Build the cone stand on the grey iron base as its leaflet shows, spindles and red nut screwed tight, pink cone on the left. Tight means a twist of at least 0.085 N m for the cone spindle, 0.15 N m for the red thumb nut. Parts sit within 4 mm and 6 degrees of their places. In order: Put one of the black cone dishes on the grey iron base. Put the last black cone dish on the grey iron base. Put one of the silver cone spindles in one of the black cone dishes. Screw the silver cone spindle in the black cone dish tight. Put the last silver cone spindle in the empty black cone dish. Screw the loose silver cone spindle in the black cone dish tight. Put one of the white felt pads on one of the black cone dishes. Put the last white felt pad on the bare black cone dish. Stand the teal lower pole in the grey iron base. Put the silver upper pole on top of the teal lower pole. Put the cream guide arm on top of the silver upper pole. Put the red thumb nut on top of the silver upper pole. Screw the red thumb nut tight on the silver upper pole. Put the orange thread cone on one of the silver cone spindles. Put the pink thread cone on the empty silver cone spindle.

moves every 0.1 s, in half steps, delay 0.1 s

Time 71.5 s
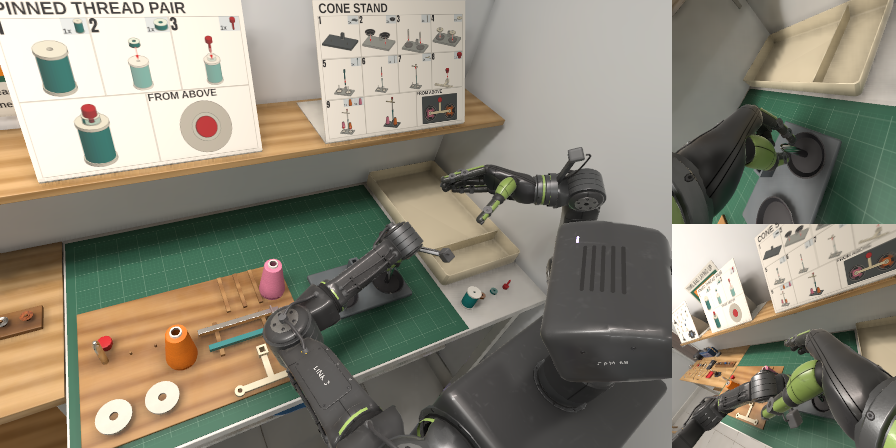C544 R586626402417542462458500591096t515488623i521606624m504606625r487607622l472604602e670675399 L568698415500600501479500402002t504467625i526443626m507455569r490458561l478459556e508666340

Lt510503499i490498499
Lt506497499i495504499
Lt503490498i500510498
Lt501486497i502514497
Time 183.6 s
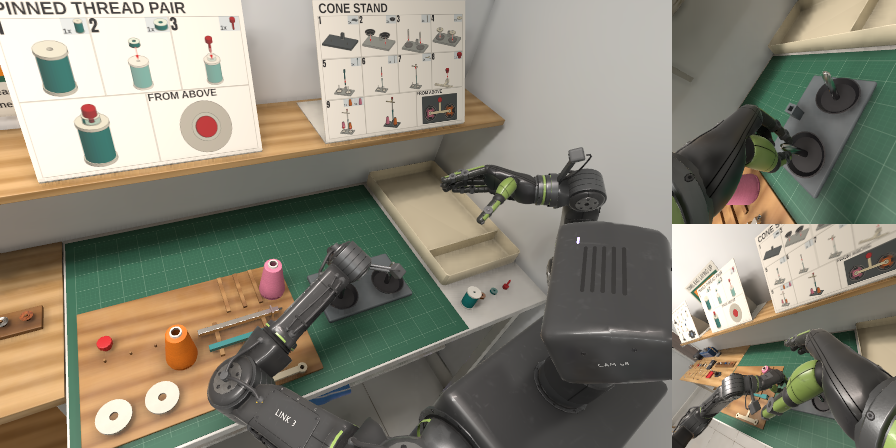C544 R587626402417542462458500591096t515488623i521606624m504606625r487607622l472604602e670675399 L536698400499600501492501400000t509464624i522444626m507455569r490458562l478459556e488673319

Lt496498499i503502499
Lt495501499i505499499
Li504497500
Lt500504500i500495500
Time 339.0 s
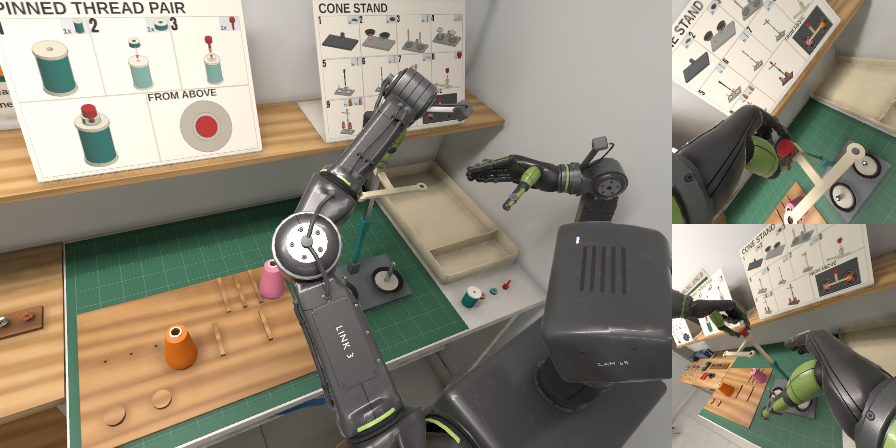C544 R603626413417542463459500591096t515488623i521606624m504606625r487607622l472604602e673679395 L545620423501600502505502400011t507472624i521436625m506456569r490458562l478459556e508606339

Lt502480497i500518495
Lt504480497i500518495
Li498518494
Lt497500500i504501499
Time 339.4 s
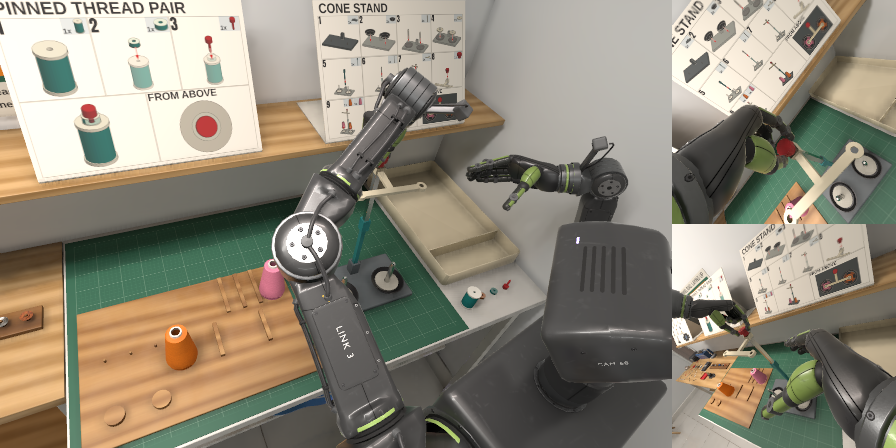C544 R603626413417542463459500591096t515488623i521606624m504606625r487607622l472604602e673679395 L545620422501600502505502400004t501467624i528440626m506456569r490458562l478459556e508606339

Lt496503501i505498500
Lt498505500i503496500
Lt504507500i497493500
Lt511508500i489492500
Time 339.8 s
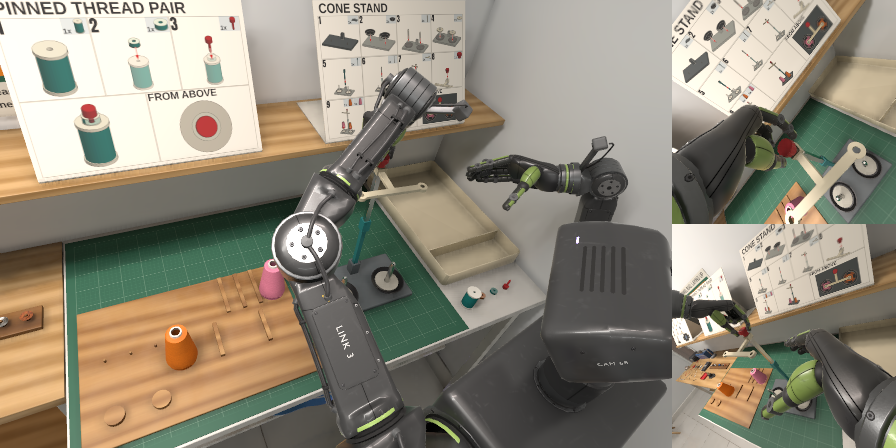C544 R603626414417542463459500591096t515488623i521606624m504606625r487607622l472604602e673679395 L545621423501600502505502400007t497470624i532438625m506456569r490458562l478459556e508606339

Lt515508500i485493500
Lt513503500i488497500
Lt508495499i494505499
Lt504486497i499514497
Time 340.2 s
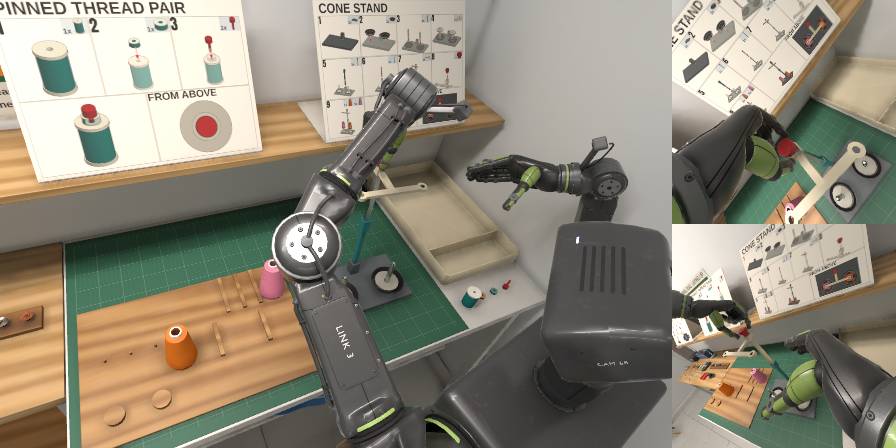C544 R603626413417542463459500591096t515488623i521606624m504606625r487607622l472604602e673679395 L545621423501600502505502400018t513477624i517431625m506456569r490458562l478459556e508606339

Lt502482496i501518496
Lt498483496i502517496
Li503517495
Lt497483496i504517495
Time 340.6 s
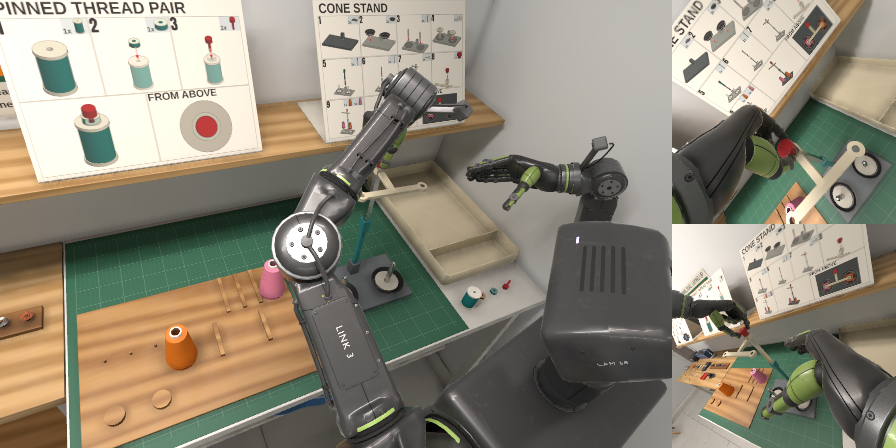C544 R603626413417542463459500591096t515488623i521606624m504606625r487607622l472604602e673679395 L545621423501600502505502400013t513473624i515435625m506456569r490458562l478459556e508606339

Lt498482495i504518494
Lt499481495i504518494
Lt500480496i503518494
Lt501480497i501518495
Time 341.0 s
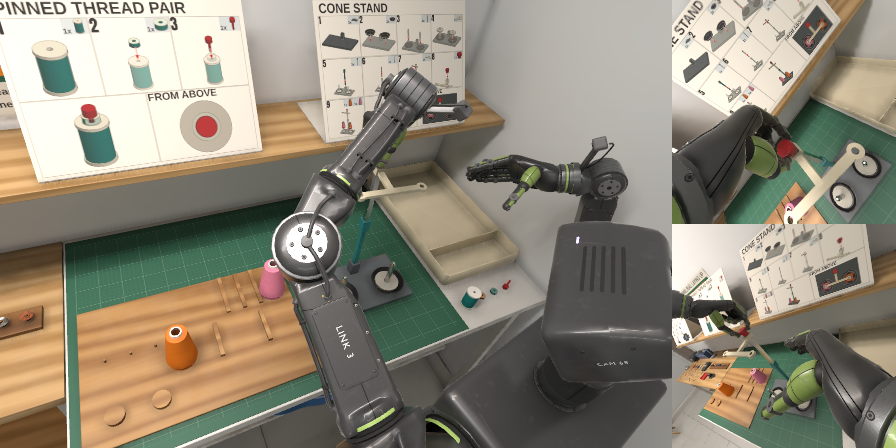C544 R603626413417542463459500591096t515488623i521606624m504606625r487607622l472604602e673679395 L545621423501600502505502400010t507472624i522437625m506456569r490458562l478459556e508606339

Lt503480497i500518494
Lt505481497i498518494
Lt497498500i503502500
Lt496502500i504499500
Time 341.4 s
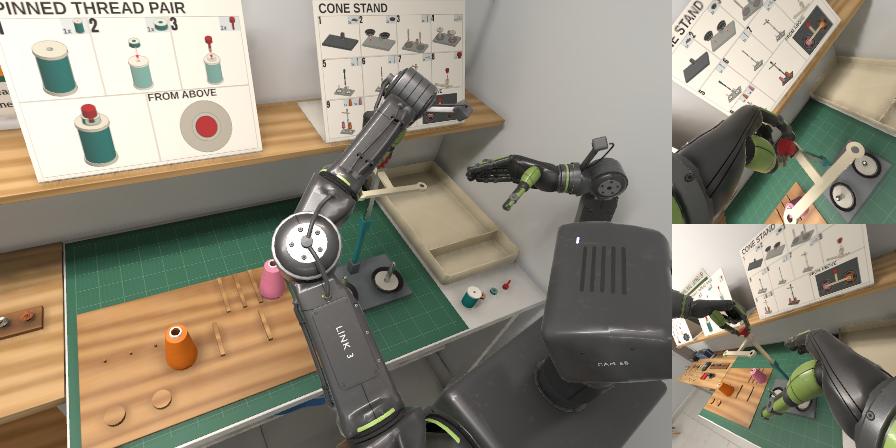C544 R603626413417542463459500591096t515488623i521606624m504606625r487607622l472604602e673679395 L545621422501600502505502400002t500466624i529441625m506456569r490458562l478459556e508606339

Lt497504500i503497500
Lt501506500i499495500
Lt508508500i492492500
Lt514508500i486492500
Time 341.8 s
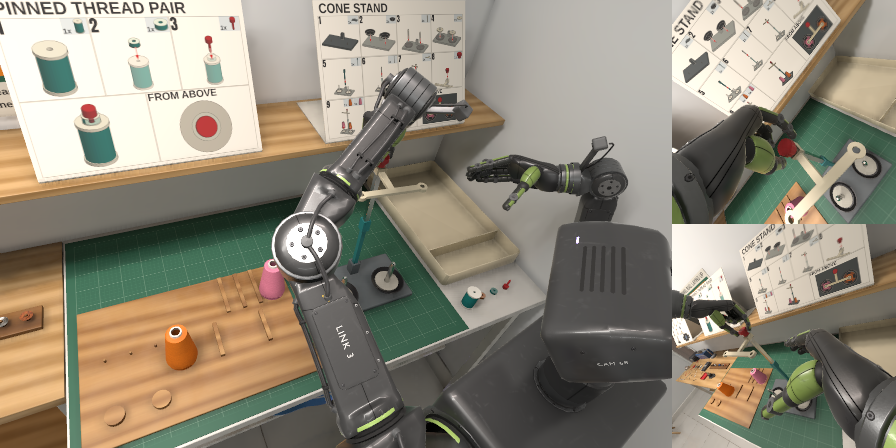C544 R603626414417542463459500591096t515488623i521606624m504606625r487607622l472604602e673679395 L545621423501600502505502400009t498471624i531437625m506456569r490458562l478459556e508606339

Lt515506500i486494500
Lt510499500i491502500
Lt505490498i497511498
Lt502482497i501518496
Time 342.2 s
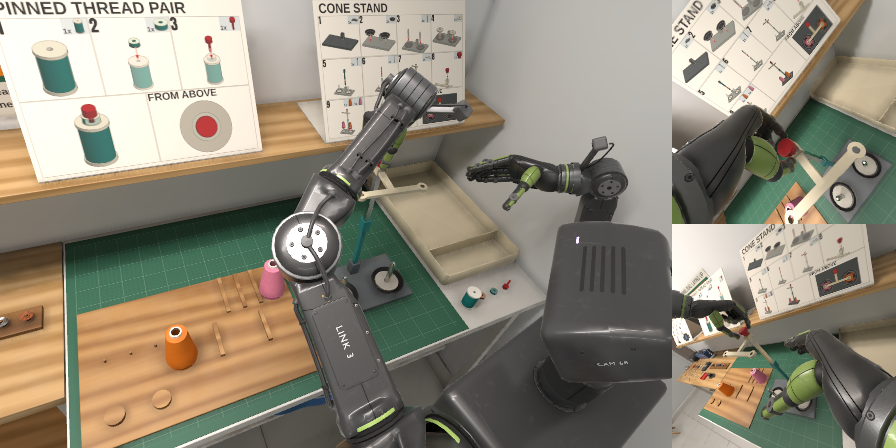C544 R603626413417542463459500591096t515488623i521606624m504606625r487607622l472604602e673679395 L545621423501600502505502400017t514476624i515432625m506456569r490458562l478459556e508606339

Lt498483496i502518495
Li503517495
hold
Lt500484496i504517495
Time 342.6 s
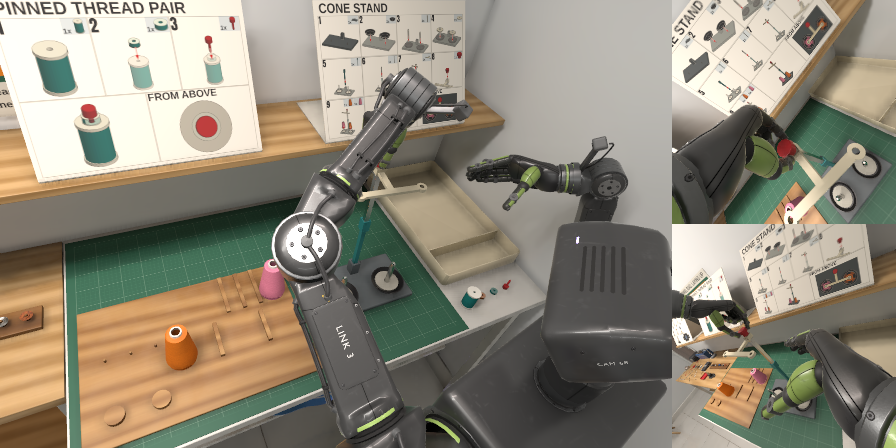C544 R603626413417542463459500591096t515488623i521606624m504606625r487607622l472604602e673679395 L545621423501600502505502400013t512473624i515435625m506456569r490458562l478459556e508606339

Lt500483496
Lt500483496i503517495
Lt500482496i502517494
Li502517494
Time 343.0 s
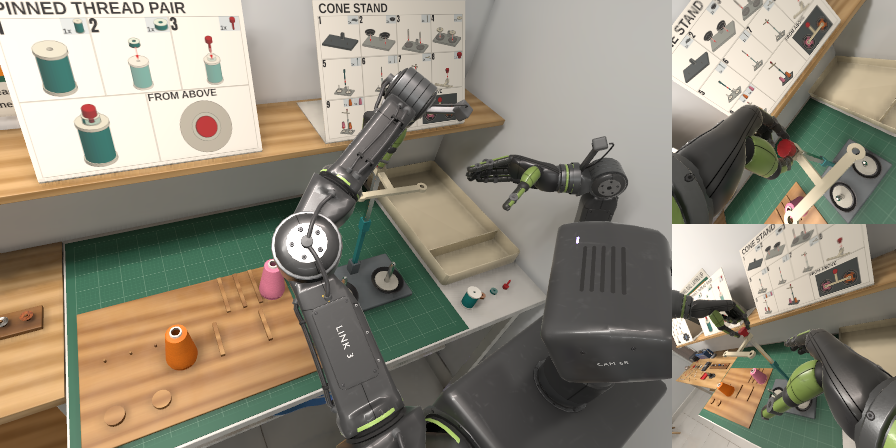C544 R603626413417542463459500591096t515488623i521606624m504606625r487607622l472604602e673679395 L545621423501600502505502400012t508472624i519435625m506456569r490458562l478459556e508606339

Lt502482496
Lt501500500i502501500
Lt500503500i502498500
Lt500505500i503496500
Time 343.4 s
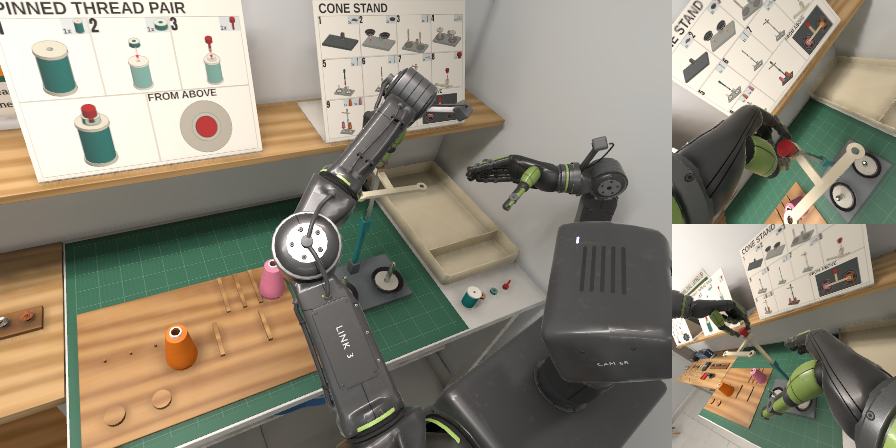C544 R603626413417542463459500591096t515488623i521606624m504606625r487607622l472604602e673679395 L545621423501600502505502400011t505472624i522435625m506456569r490458562l478459556e508606339

Lt500503500i501497499
Lt504503500i498497500
Lt507503500i493497500
Lt508502500i492498500
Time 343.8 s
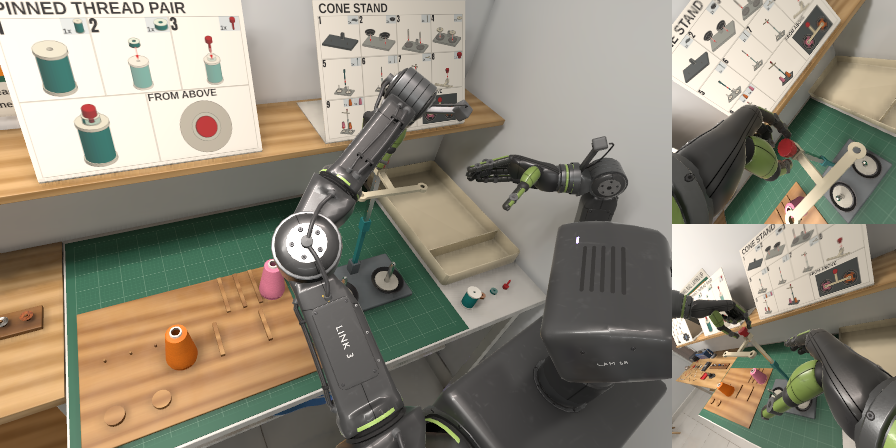C544 R603626413417542463459500591096t515488623i521606624m504606625r487607622l472604602e673679395 L545621423501600502505502400018t507477624i522432625m506456569r490458562l478459556e508606339

Lt506499500i494501500
Lt504492499i498508499
Lt503484497i501516497
Lt502482496i502518495
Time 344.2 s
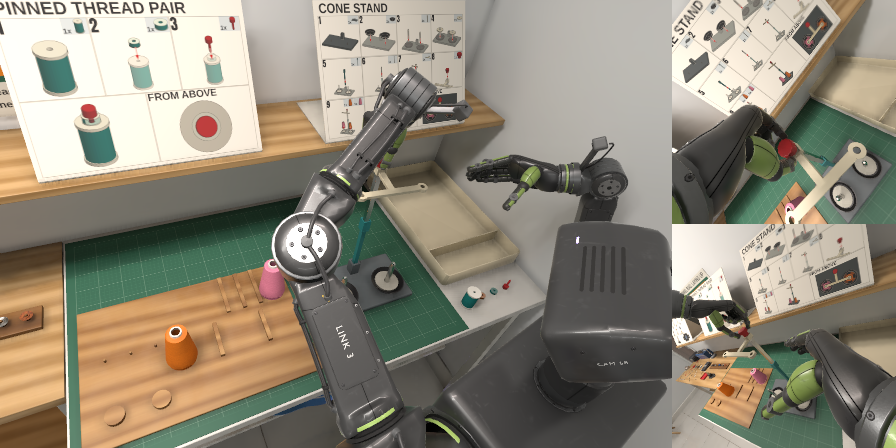C544 R603626413417542463459500591096t515488623i521606624m504606625r487607622l472604602e673679395 L545621423501600502505502400015t515475624i515433625m506456569r490458562l478459556e508606339

Lt498484496i503517495
Lt498484496
hold
Lt500484496
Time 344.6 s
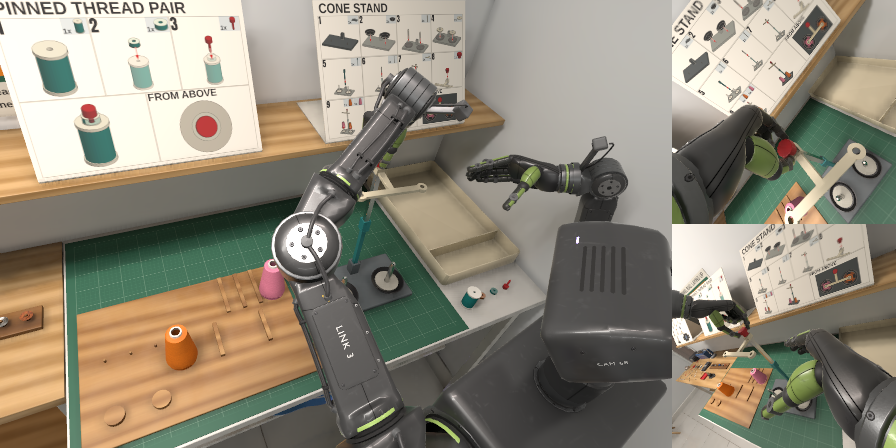C544 R603626413417542463459500591096t515488623i521606624m504606625r487607622l472604602e673679395 L545621423501600502505502400013t512473624i517435625m506456569r490458562l478459556e508606339

hold
Lt501484496
hold
hold
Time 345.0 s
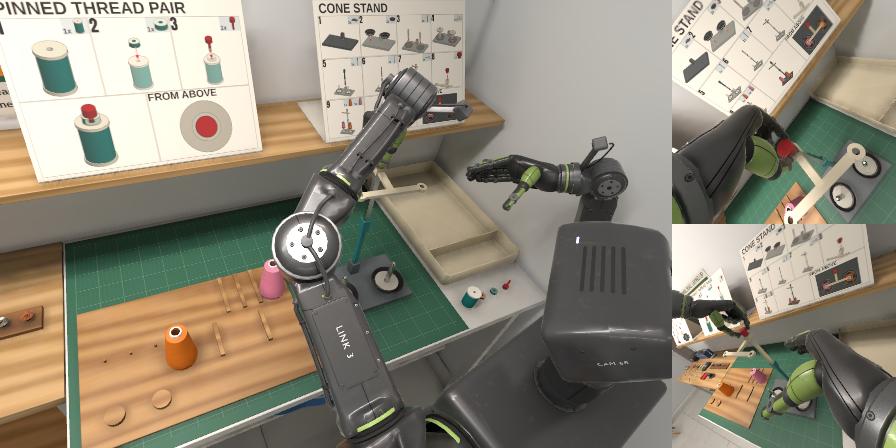C544 R603626413417542463459500591096t515488623i521606624m504606625r487607622l472604602e673679395 L545621423501600502505502400012t511473624i517435625m506456569r490458562l478459556e508606339

hold
Lt505488498i501512497
Lt503497500i500503499
Lt502505500i500496500
Li500496500
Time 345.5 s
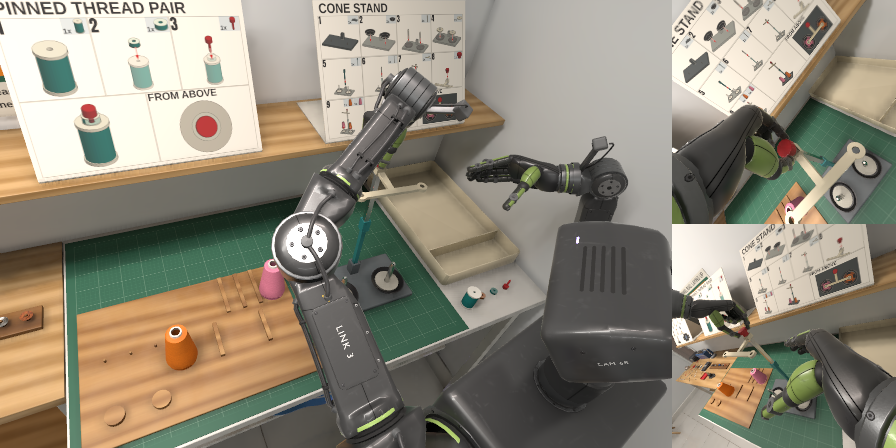C544 R603626413417542463459500591096t515488623i521606624m504606625r487607622l472604602e673679395 L545620423501600502505502400013t512474624i517435625m506456569r490458562l478459556e508606339

Lt501504500
Lt502502500i499498500
Li498499500
Lt499500500i500501500
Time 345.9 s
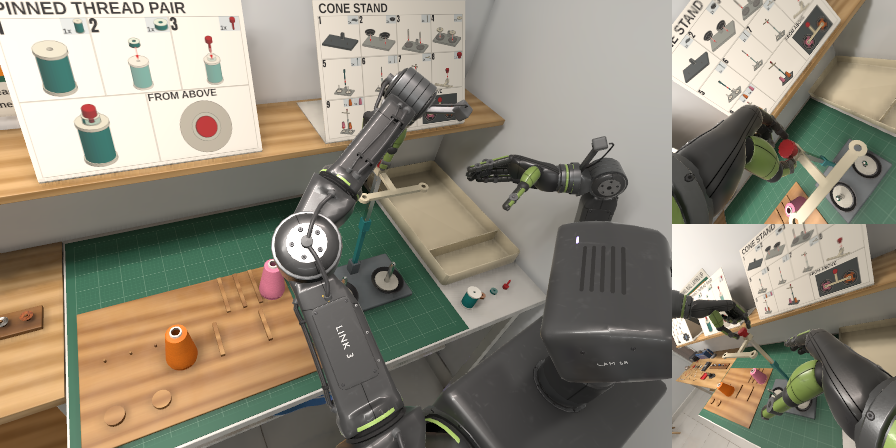C544 R603626414417542463459500591096t515488623i521606624m504606625r487607622l472604602e673679395 L545621423501600502505502400020t514478624i516430625m506456569r490458562l478459556e508606339

Lt500499500i500499500m500500502r500500501
Lt501499500i499499500r500501503l501502503
Lm500500502r500502503
Lm500500502r500501503l500501503
Lt501496500i500504500m500500503
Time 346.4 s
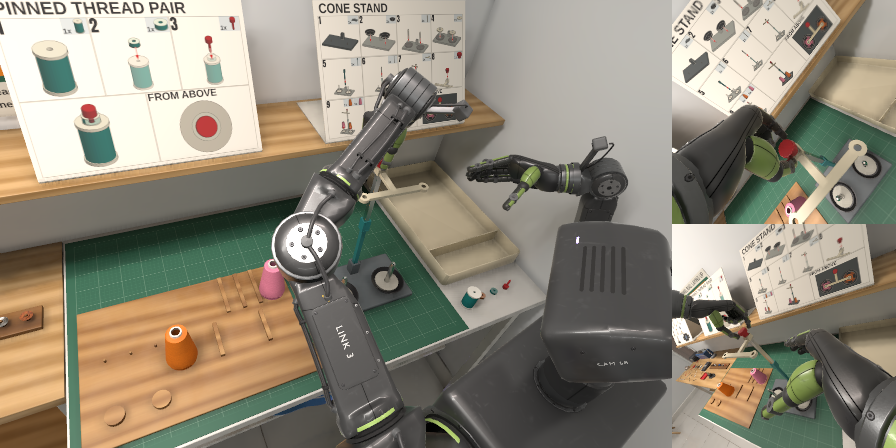C544 R603626413417542463459500591096t515488623i521606624m504606625r487607622l472604602e673679395 L545621423501600502505502400020t514478624i515429625m506456571r490460565l479461558e508606339

Lm500500503l500500501
Li500505500
Lt500497500i500505500m500500501
Lt500499500i500502499
Lt501493499i501507498m500500498r500500498l500500499
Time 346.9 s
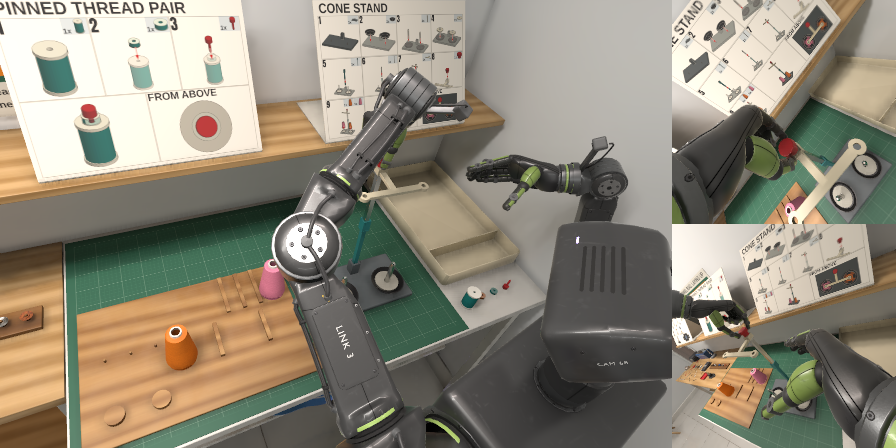C544 R603626413417542463459500591096t515488623i521606624m504606625r487607622l472604602e673679395 L545621422501600502505502400015t515475624i515433625m506456574r490460566l479461560e508606339

Lt501488497i502511497m500500497r500500497l501500497
Lt501486497i502512497m500500497
Lt501486497i502513497m500500497r500500497l501499497
Lm500500497r500500497l501500497
Lm500500497
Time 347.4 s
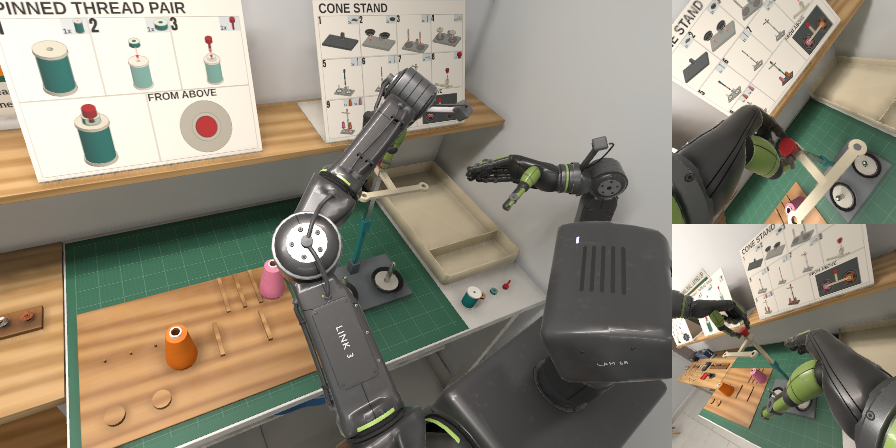C544 R603626413417542463459500591096t515488623i521606624m504606625r487607622l472604602e673679395 L545621423501600502505502400013t515473624i516434625m506456570r490460562l479461556e508606339

Lm500500497r500500497l500500498
hold
Lm500500497r500499497l500500498
hold
Lm500500497r500499498l500499498
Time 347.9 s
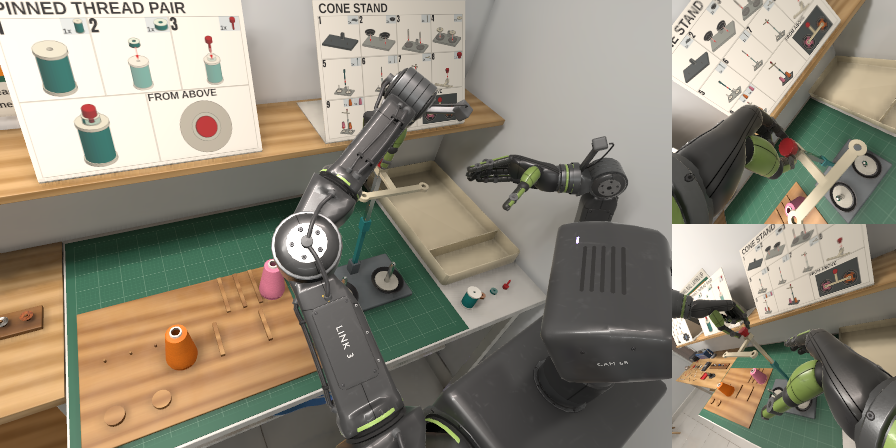C544 R603626413417542463459500591096t515488623i521606624m504606625r487607622l472604602e673679395 L545621423501600502505502400013t515473624i516434625m507456566r490460558l479461553e508606339

hold
hold
Lm500499499r499499499l500499499
hold
hold
Lr500498499l500499500
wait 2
Lt501492498i501507498m500500501r500501501l500501501
Lt500504500i500496500m500500502r500502502l500501502
Lt500505500i500495500m500500503r500502503
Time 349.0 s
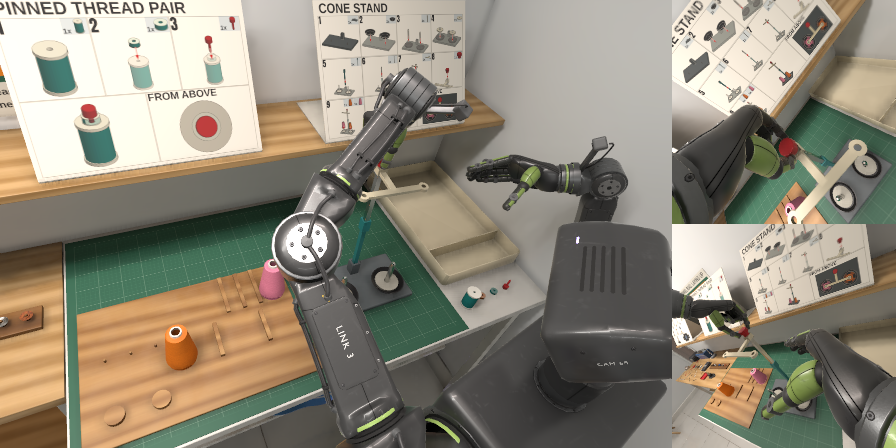C544 R603626413417542463459500591096t515488623i521606624m504606625r487607622l472604602e673679395 L545621423501600502505502400013t515473624i516434625m507455563r490457556l478458551e508606339

Li499496500m500500503r500501503l501501502
Lt502502500
Li499500500m500500502r500500502l501500502
Lt501499500i499502500
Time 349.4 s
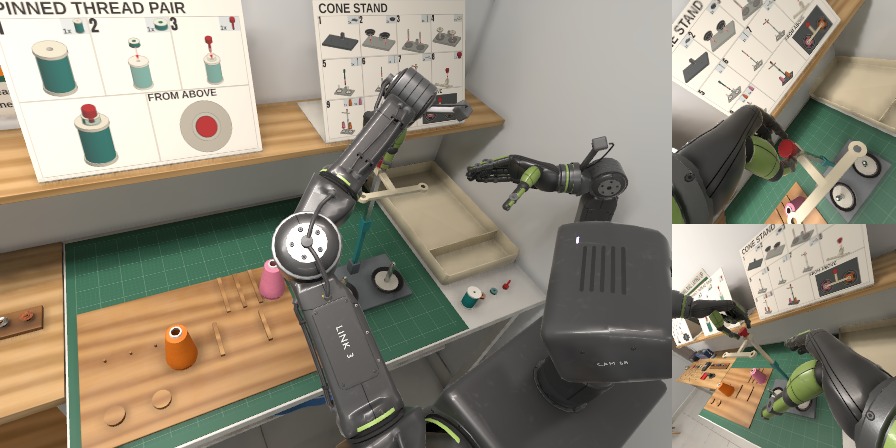C544 R603626413417542463459500591096t515488623i521606624m504606625r487607622l472604602e673679395 L545621423501600502505502400020t516478624i515429625m507455567r490459560l478460554e508606339

Lt500493499i500507499m500500502
Lt501485498i502515498r500500501
Lt501481496i503518496
Lt497484496i503517495
Lt496484496i503517495l500500501
